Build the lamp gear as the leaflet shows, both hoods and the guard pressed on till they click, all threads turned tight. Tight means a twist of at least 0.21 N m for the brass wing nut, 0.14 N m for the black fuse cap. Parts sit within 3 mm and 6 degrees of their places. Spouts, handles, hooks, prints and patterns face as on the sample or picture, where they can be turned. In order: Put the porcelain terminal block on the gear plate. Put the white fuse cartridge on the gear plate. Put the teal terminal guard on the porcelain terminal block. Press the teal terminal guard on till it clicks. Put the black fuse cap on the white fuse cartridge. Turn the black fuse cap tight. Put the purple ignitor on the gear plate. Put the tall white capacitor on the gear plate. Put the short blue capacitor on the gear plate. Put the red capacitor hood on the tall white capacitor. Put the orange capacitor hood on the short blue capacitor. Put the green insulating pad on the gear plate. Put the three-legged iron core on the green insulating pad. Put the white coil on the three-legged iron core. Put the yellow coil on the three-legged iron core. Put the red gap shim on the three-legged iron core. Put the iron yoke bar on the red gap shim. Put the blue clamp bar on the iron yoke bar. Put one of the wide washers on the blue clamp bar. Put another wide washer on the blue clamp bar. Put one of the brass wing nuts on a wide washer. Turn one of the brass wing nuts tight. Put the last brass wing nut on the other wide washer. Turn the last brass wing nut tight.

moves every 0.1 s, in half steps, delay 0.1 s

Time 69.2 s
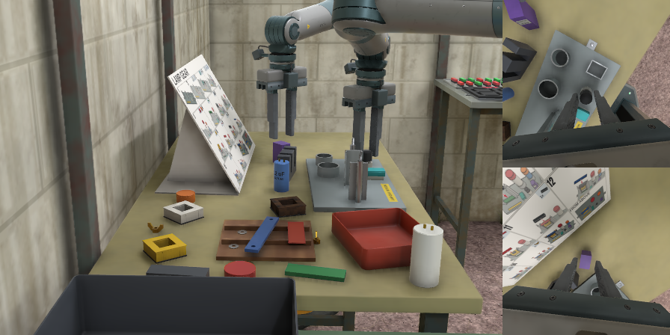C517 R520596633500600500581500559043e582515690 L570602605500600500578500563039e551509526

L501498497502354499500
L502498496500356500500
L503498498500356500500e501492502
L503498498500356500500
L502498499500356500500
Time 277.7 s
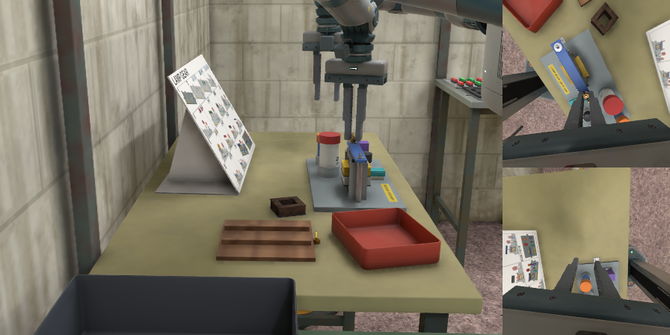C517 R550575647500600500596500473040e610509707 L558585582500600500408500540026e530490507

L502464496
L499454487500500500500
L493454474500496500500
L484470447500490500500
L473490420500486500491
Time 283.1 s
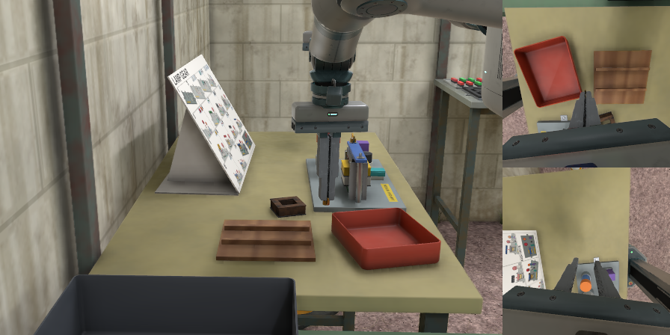C517 R550575647500600500596500473040e611509707 L535594515500600500401500489002e537494437

L564444599502468499500
L563446600502468499500
L563448597502468499500e482460609
L559454590502472499500e488462608
L553462580500476500500e491466594
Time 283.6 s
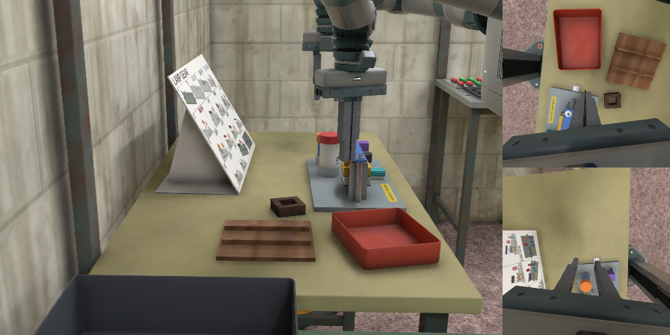C517 R550575647500600500596500473040e611509707 L549582538500600500407499464002e531484463

L541476564500480500500e494482579
L531492547502484499500e496494559
L518506526
L512514512
L505512501
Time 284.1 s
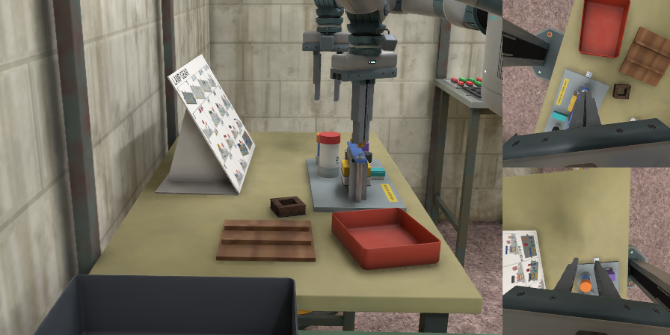C517 R550575647500600500596500473040e610509707 L556579550500600500412500453002e530482475

hold
L502502499
hold
hold
hold
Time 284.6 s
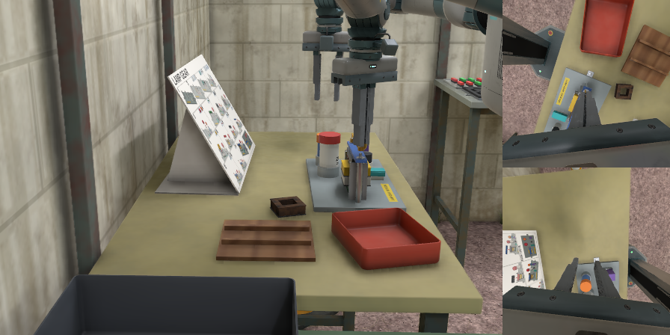C517 R550575647500600500596500473040e611509707 L556580550500600500412500453002e529483475

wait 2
L502502496
L502504496
L502508496
L502510499
L502512499
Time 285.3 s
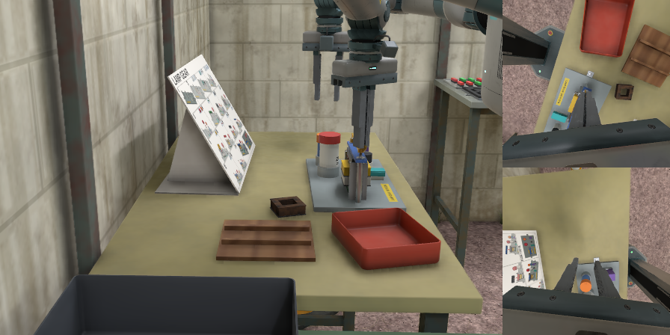C517 R550575647500600500596500473040e611509707 L556581550500600500412500453002e529483475

L502512499
L502510499
hold
hold
L502504499500508500500
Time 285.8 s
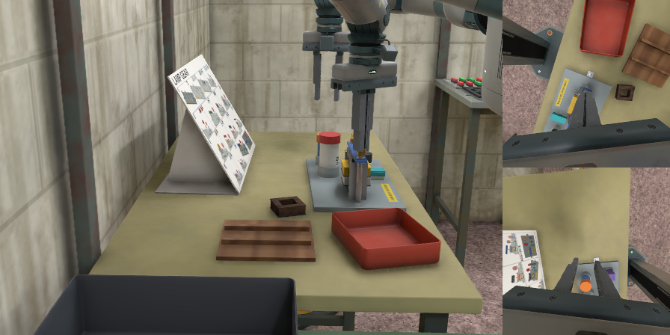C517 R550575647500600500596500473040e611509707 L556583550500600500412500453002e529485476

L502504499500546500500
L502502499500592500500e497510499
L503502498500626500500
L503502498500640500500
L503502498500644500500e496512498
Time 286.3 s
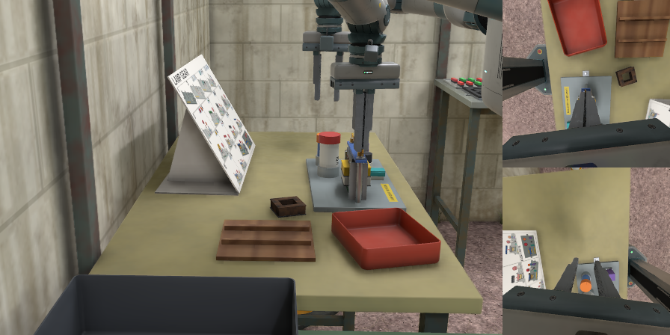C517 R550575647500600500596500473040e611509707 L556583550500600500400500502002e529485476

L503502498500642500500
L503502498500608500500
L502502499500564500539
L501500497
L502500499500508500500
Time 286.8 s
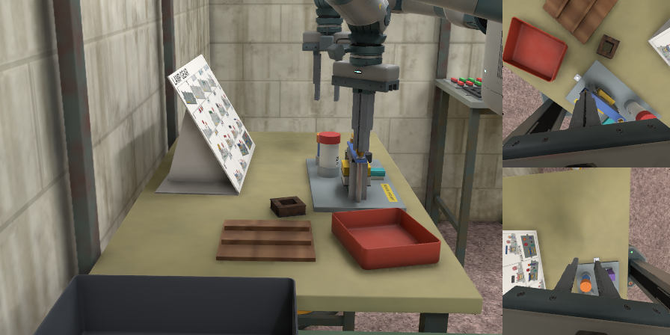C517 R550575647500600500596500473040e611509707 L556583550500600500431500572032e528488475

L502496499500500500500
L501496502500496500500
L484498500500492500500
L461498498500488500500
L448500494500486500500
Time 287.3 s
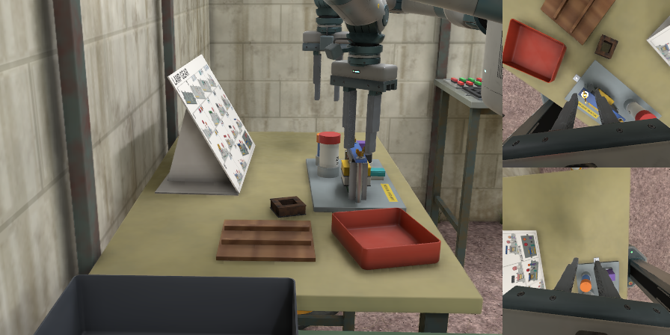C517 R550575647500600500596500473040e611508707 L554583551500600500429500570041e528488475

L446498493500484500500
L463498504500484500500e501500497
L478498522501482502500
L499498540501482502500
L518498550501482502500
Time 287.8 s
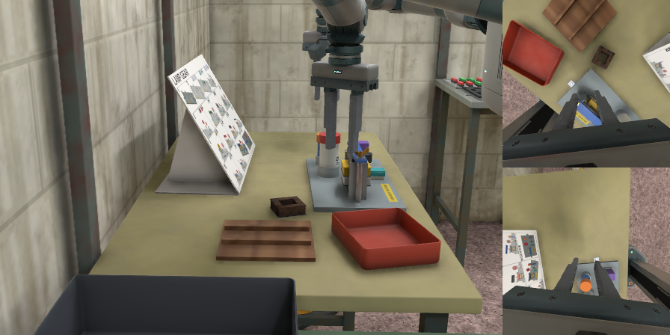C517 R550575647500600500596500473040e611509707 L546583553500600499421501561041e528488475

L534498545501482502500
L542498535501482502500
L544500511501484502500
L540500490500484500500
L530500468502484499500
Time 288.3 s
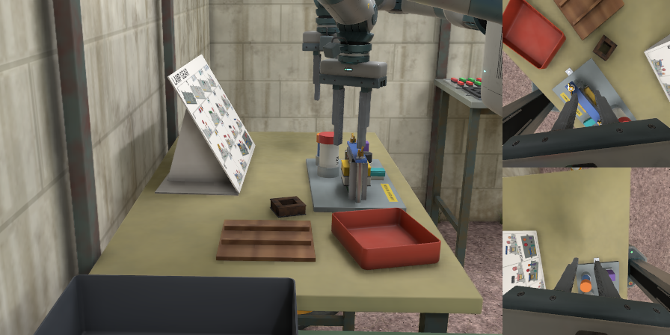C517 R550575647500600500596500473040e611509707 L553583559499600499414500551041e528487483

L516498453502482499500
L497498444502482499500e504494444
L479498438500482500500
L467500445497484499500
L459498459498484501500
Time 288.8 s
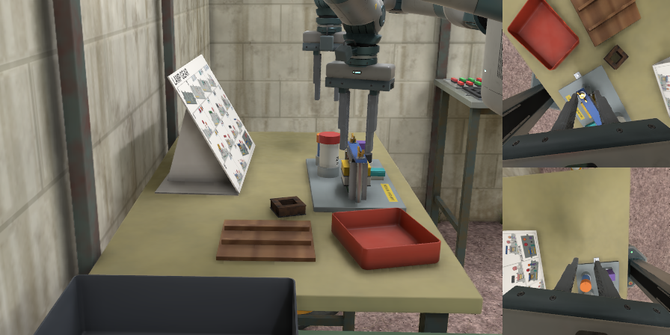C517 R550575647500600500596500473040e611508707 L553583550500600500409500541041e528486475

L460498484500484500500
L465498507500482500500
L475500529500482500500
L489500544500482500500
L507500550501484502500
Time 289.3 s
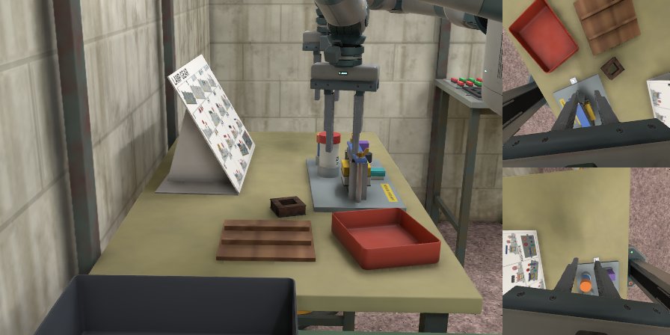C517 R550575647500600500596500473040e611509707 L546583550500600500404500528041e528487472

L521498550501484502500
L533498539501482502500
L540498520500482500500e501492537
L540498492500482500500
L535498469500484500500
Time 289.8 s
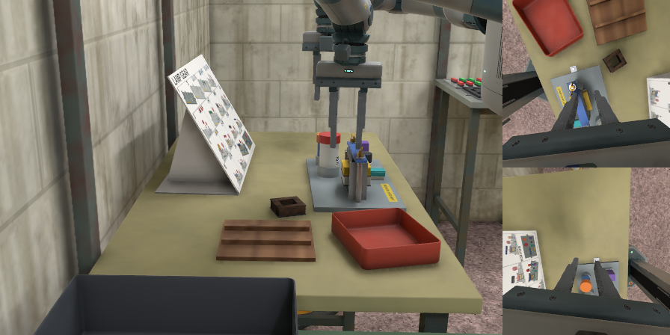C517 R550575647500600500596500473040e611509707 L551583557500600499401500516041e528486481

L521498450500484500500
L507498438502486499500
L507500449500488500500
L515500470500492500500
L521500497
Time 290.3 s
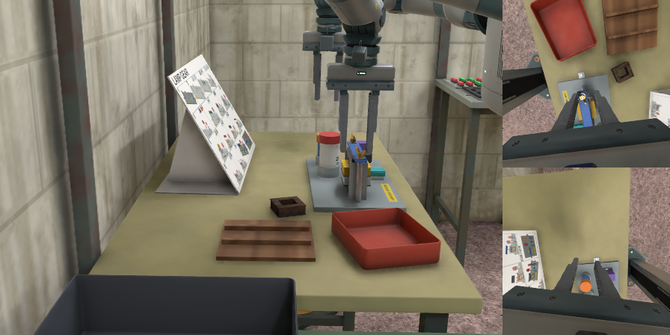C517 R550575647500600500596500473040e611509707 L554583548499600500400499506041e529486473

L517498513
L511498514
hold
hold
hold
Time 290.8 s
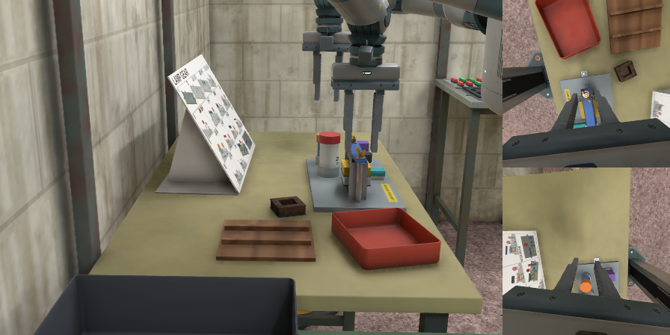C517 R550575647500600500596500473040e611509707 L556583550499600500400499505041e529485476

hold
hold
L501498502500498500500
L497498499500496500500
L484498484500492500500
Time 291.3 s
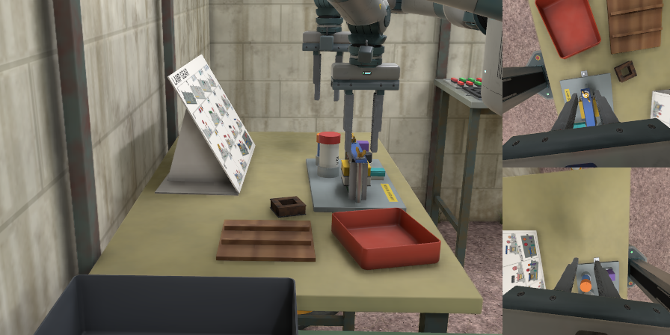C517 R550575647500600500596500473040e611509707 L556583550500600500400500504041e529485476

L470500466500488500500
L464500456500484500500e506498448
L465500458500484500500
L469498479500482500500
L468498505501482502500
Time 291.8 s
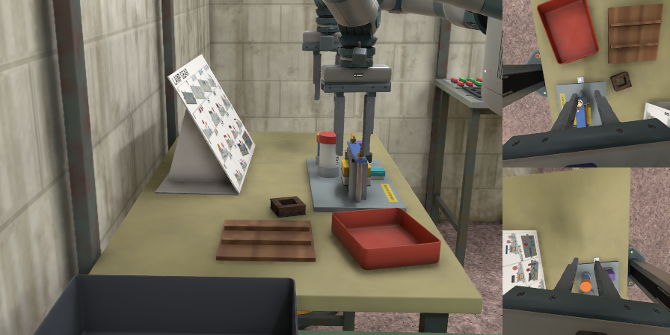C517 R550575647500600500596500473040e611509707 L550583544500600500400500495041e529485469

L474498530500482500500
L482498548500484500500
L495498554501484502500
L509498553501482502500
L525500534501482502500
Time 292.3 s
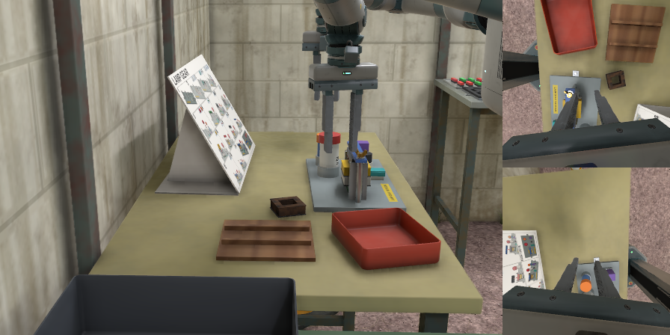C517 R550575647500600500596500473040e611509707 L546583552500600500402500482041e528486475

L536500513501482502500
L542498489501484502500
L541498471500484500500e504490491
L535498453500482500500e505490469
L525500441500482500500e505492450
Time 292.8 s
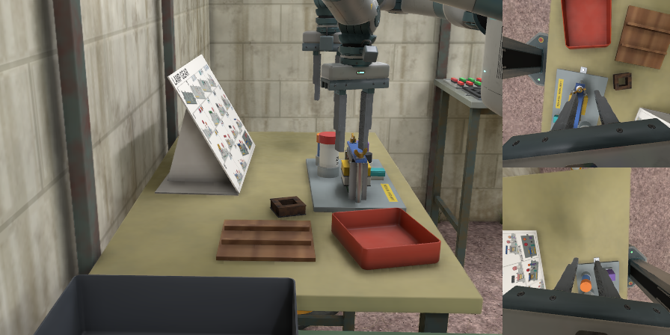C517 R550575647500600500596500473040e611509707 L552583552499600500404499471041e529485478

L510500436499482498500e506496445
L495498442499484498500
L477498462500484500500
L468500482500484500500
L462500507500482500500
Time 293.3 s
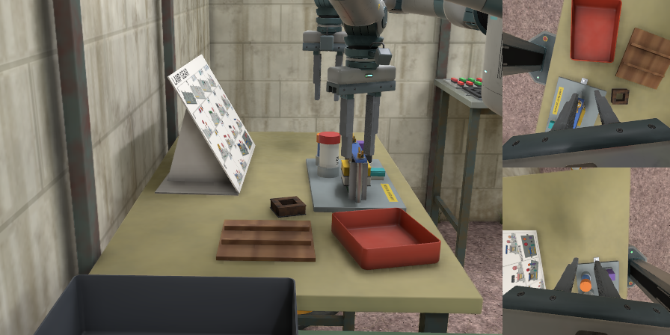C517 R550575647500600500596500473040e611509707 L552583542500600500409500458041e530484466

L462498525500482500500
L469498542500482500500
L482498551501484502500
L501500548501484502500
L520500537501482502500
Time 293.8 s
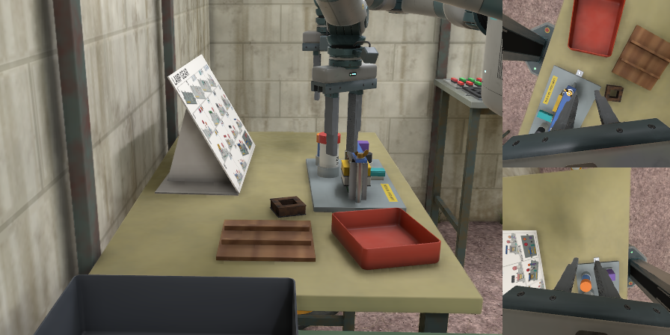C517 R550575647500600500596500473040e611509707 L546584550500600500415500447041e529485472

L535498516500482500500
L546498495500482500500
L548498471500484500500e504488491
L546498456500486500500e504490476
L537498468500490500500e503492486
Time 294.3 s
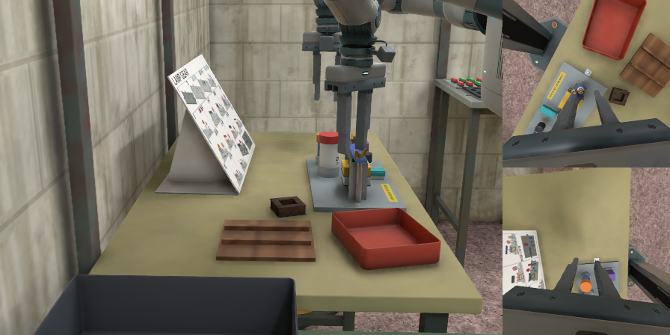C517 R550575647500600500596500473040e611509707 L553584550499600500422499438041e529484476

L530500491e499498505
L513506513e496508524
L503512521e494512525
L498512515e495510515
hold
